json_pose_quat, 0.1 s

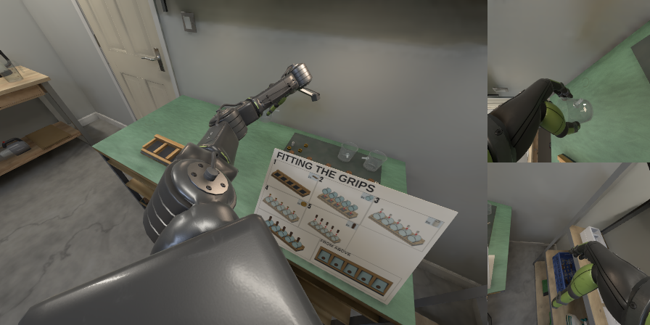R 507 -191 504, 0 0 -100, 100 0 0, 96, tips 15 -12 123, 21 106 124, 4 106 125, -13 107 122, -28 104 102. L 452 683 209, -42 25 -87, -51 -86 0, 52, tips 14 -14 124, 24 -79 125, 7 -83 126, -10 -43 56, -22 -42 51. Base. Head 66 46. Camera 58 72 614, 28 63 -72, 91 -41 0
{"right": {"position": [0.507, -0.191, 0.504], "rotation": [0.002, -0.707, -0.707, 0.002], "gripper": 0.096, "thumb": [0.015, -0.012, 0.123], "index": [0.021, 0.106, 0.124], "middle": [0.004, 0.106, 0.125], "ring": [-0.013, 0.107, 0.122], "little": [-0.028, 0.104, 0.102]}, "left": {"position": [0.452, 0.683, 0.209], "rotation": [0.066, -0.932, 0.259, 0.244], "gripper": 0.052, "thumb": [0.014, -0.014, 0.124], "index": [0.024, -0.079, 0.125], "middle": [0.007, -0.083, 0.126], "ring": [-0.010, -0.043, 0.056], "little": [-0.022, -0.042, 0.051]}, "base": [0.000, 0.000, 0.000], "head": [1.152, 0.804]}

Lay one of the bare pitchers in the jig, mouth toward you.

{"right": {"position": [0.506, -0.191, 0.505], "rotation": [0.001, -0.707, -0.707, 0.000]}, "left": {"rotation": [0.065, -0.932, 0.259, 0.244], "gripper": 0.037, "thumb": [0.016, -0.049, 0.115], "index": [0.022, -0.062, 0.122], "middle": [0.006, -0.063, 0.121], "ring": [-0.010, -0.042, 0.056]}, "base": [0.005, -0.007, 0.024], "head": [1.150, 0.803]}
